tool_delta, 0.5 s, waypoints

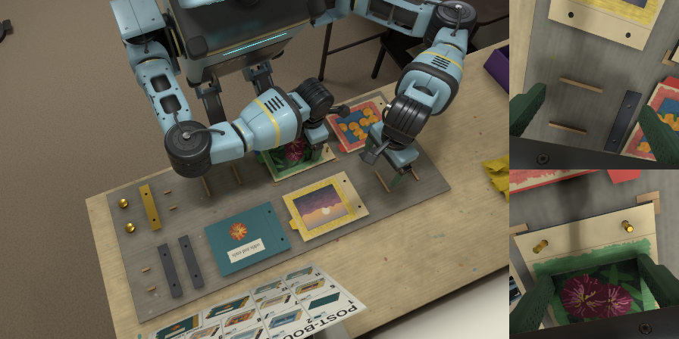R 106 923 546, 0 100 1, 38 1 -92, 91. L 280 853 441, 0 100 0, -46 0 89, 102. Base. Camera 954, -4 89 45, 100 4 0

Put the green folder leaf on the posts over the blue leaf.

R500500500500500501511 L500500500501501501500 B500500500
